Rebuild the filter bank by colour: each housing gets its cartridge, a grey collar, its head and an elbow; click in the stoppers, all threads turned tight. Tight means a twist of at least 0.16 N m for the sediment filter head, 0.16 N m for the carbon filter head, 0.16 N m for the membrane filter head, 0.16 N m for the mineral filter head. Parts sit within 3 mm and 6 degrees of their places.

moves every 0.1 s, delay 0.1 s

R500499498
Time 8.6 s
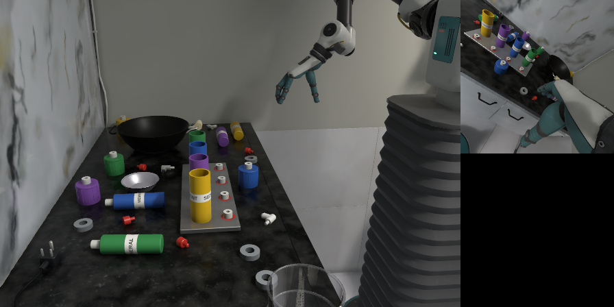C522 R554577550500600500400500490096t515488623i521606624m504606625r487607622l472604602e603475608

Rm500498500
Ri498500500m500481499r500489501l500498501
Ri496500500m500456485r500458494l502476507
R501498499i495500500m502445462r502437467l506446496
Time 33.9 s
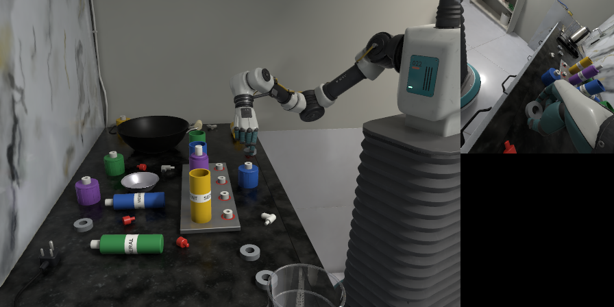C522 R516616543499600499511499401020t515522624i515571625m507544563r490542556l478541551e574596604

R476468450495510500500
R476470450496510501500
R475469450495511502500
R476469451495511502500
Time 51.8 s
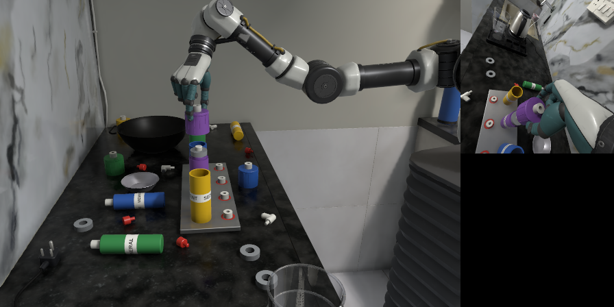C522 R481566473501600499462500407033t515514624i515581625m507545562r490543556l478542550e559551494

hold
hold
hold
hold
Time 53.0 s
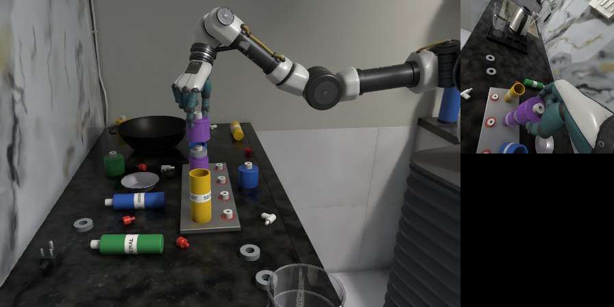C522 R481571474501600500461500408033t515514624i515581625m507545562r490543556l478542550e560556495

R502498499
hold
Rt500515498
hold
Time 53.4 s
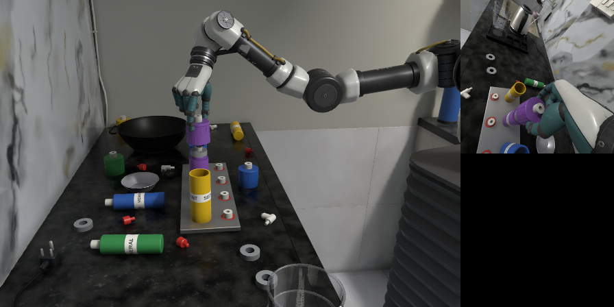C522 R481573473500600500461500408033t515514624i515581625m507545562r490543556l478542550e560557495

hold
R502503499502500501500
R502508499
R503513500499500502500
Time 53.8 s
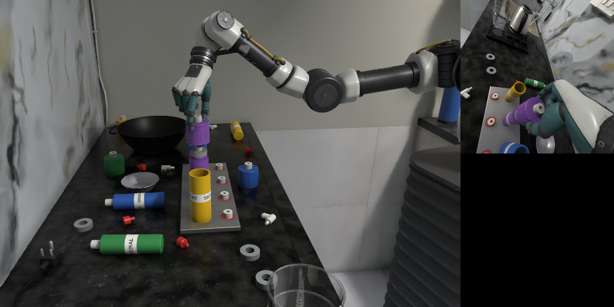C522 R481573474500600500461500408033t515514624i515581625m507545562r490543556l478542550e560557495

R503514503496500503500
R504515505495500503500
R503513504495500502500
R503510502
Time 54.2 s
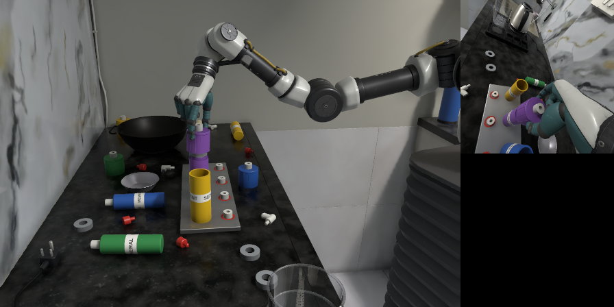C522 R482579474497600497462496408033t515514624i515581625m507545562r490543556l478542550e562565498

R502506500
R502503497
R501501497
R500500496
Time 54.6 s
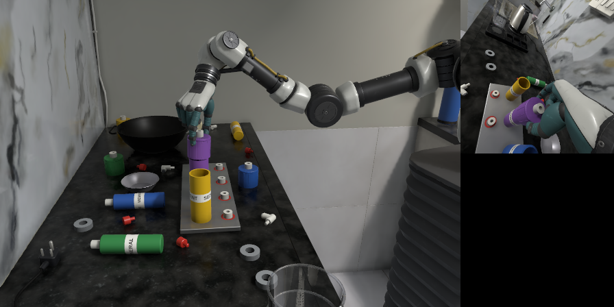C522 R482583475496600494461493408033t515514624i515581625m507545562r490543556l478542550e563569500

R500499496502500500500
R500500495505500498500
R500501495507500497500
R501501497505500498500
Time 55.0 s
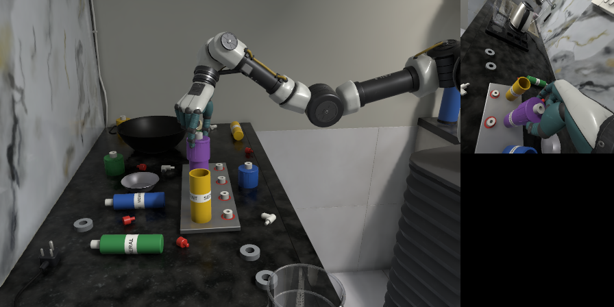C522 R481584474497600497461496408033t515514624i515581625m507545562r490543556l478542550e562567498

R502501499503502499500
R502501500501513500500
R501500500500526501500
R502500500500536501500
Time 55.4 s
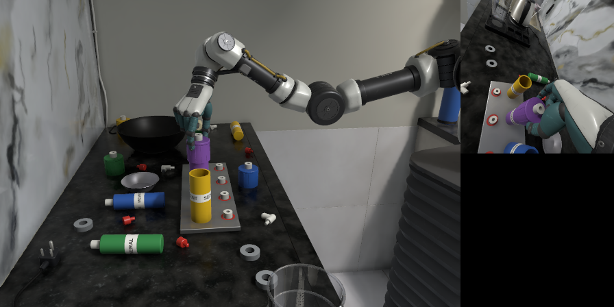C522 R481585473500600502456502410034t514514624i516580625m507545562r490543556l478542550e562567495

R501500500500538501500
R501500500500526500500
Rt503516498
hold
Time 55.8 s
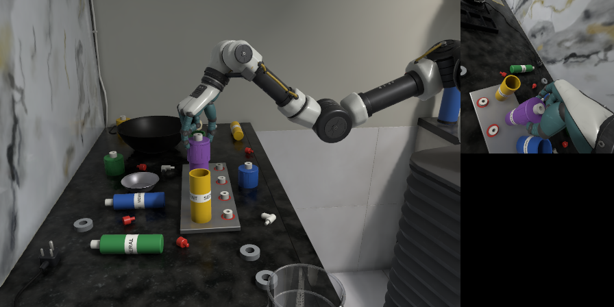C522 R481585473499600502422501438034t514514624i516580625m507545562r490543556l478542550e567577492

hold
R503498501499500500500t500508500i500493500
R505497501t499500500i500499500
R505497503t499498500i500502500
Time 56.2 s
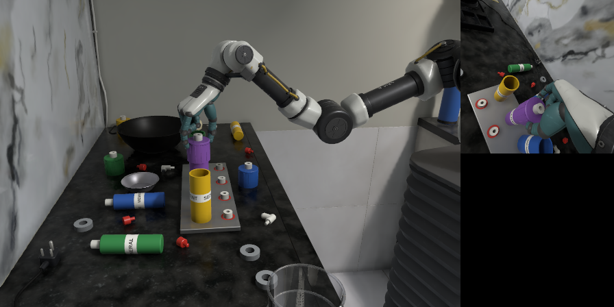C522 R481585473500600501421500439034t515514624i515581625m507545562r490543556l478542550e567577492

R504497505t499495500i500503500
R503497511t500492500i500504500m500499503r500499502l500499501
R502497517m500499506r500497503l501498505
R504498524t501497500r500498506l500499504
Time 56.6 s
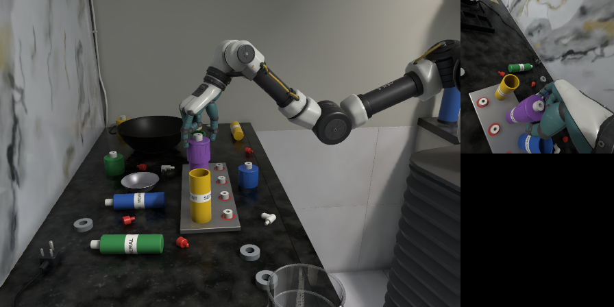C522 R482584475500600501421500439042t514509624i516589625m507545563r490543556l478542551e567578494

R509498528m500500506r500499504l501498504
R520498525i500493501m500500506l500499504
R529498516i501491501m500500505r500500502l501499504
R533498501i502490501r500500502
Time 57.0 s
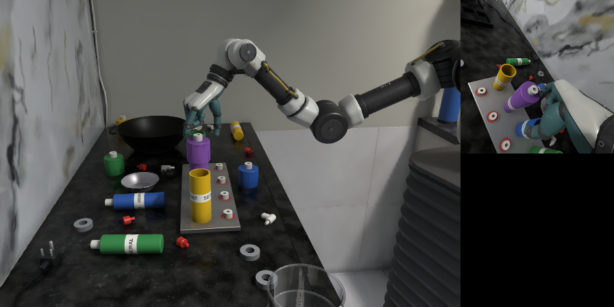C522 R484585485500600501420500440047t515506624i513594624m507544571r490540562l479539556e568581503

R532498488i503493501r500500502
R524499477r500500502l500500501
R514500470i502501500m500500501r500500502
R500499469i501502500r500500502
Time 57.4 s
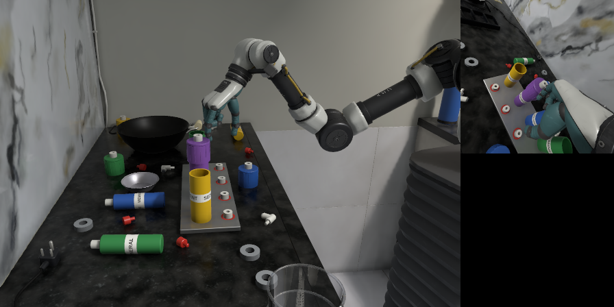C522 R496584484499600501420500440042t515506624i515583626m507544574r490540564l479539559e573589505

R489499472i501505500
R479498480i500507500
R472499491i499508500
R471498505i498508500
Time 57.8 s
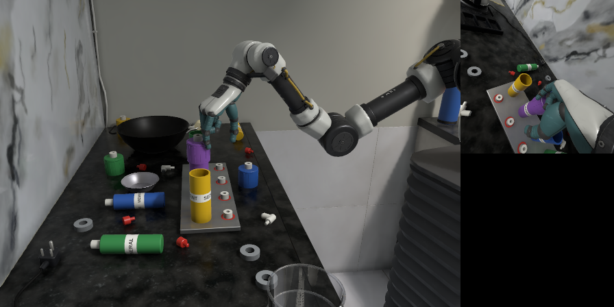C522 R493585473500600501421501439041t515507624i517583626m506544574r490540566l479539560e572586494

R475498517
R485498527i497501499
R496497531i498498499
R510497529i498495500
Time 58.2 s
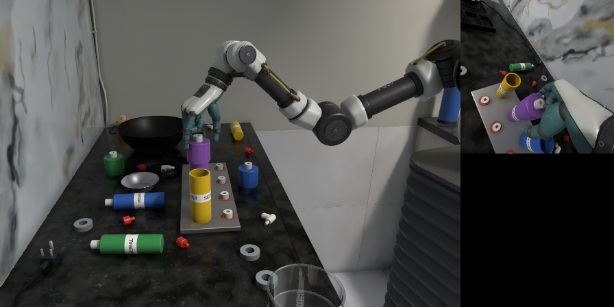C522 R483585477500600501421501439047t515507624i516594625m506544575r490540566l479539560e567579496

R521497524i499493501
R529498513i501491501
R533498501i503490501
R531499486i503493501
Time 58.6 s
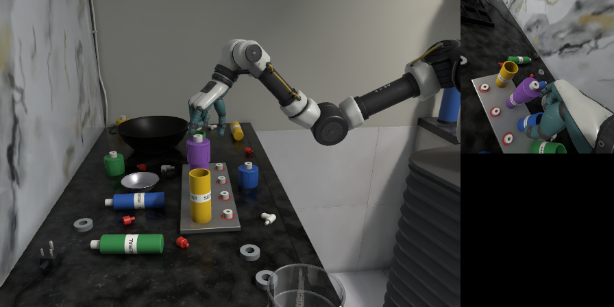C522 R488585487499600501420500440046t515506624i512591625m506544575r490540566l479539560e570584505

R524499475i503498500
R511499469i503501500
R499500468i502504500
R487500474i501506500
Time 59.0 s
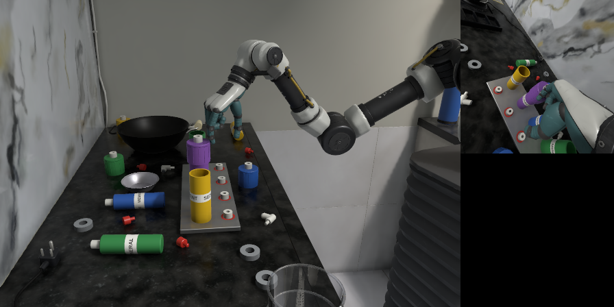C522 R497585480499600501420500440041t515506624i515581625m506544575r490540566l479539560e573589501

R478500482i500508500
R472498495i499508500
R471498506i498507500
R477498520i498504500
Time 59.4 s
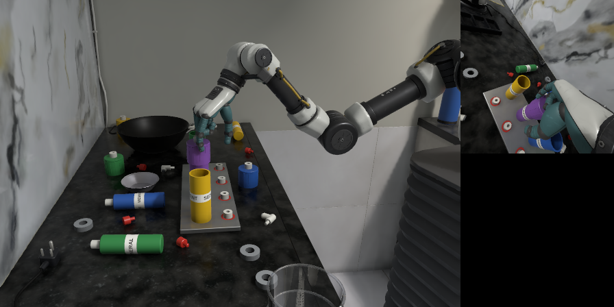C522 R489585472500600501421501439043t515507624i518587626m506544575r490540566l479539560e570584493

R487498528i497500500
R500497531
R512498529i498495500
R523498522i500493500
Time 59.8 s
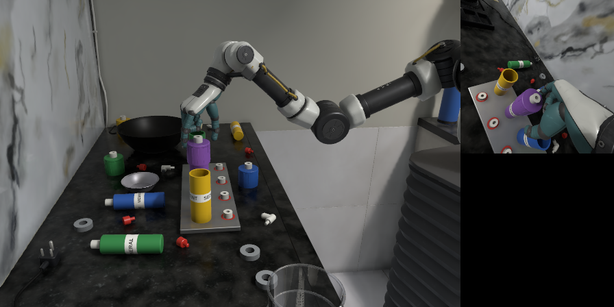C522 R482586481500600501421500439048t515506624i514595625m506544575r490540566l479539560e567579499

R531498512i501491501
R533498497i503491501
R531498484i503494501
R521499473i503498500
